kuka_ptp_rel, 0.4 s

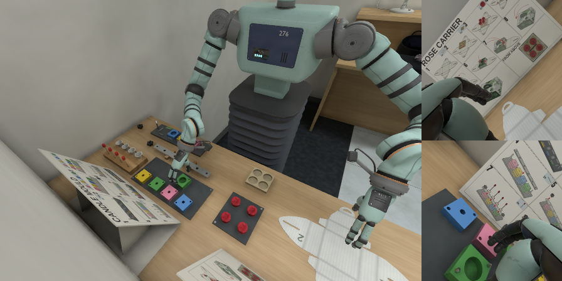R joints 26 18 -33 88 26 -86 74, 502 -135 857, -1 -1 -100, 99 -13 0, 57, tips 13 5 105, 18 74 105, 3 74 106. L joints 8 61 -8 108 68 -75 46, 450 401 982, 0 0 -100, -100 0 0, 81, tips 13 10 103, 18 -89 104, 3 -89 105. Torso joints 360. Base. Camera 813 236 1467, -60 -43 -67, -56 83 -3

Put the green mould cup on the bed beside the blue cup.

R: PTP_REL {A1 -0.21, A2 -0.35, A3 -1.58, A4 -4.13, A5 -2.82, A6 5.21, A7 -0.28}
